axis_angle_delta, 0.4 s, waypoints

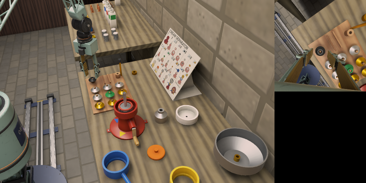R 543 392 72, 0 0 -100, 76 -65 0, 68. Camera 487 -977 974, 20 76 -62, 96 -28 -4

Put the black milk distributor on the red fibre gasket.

position: 0.0 0.0 -2.6
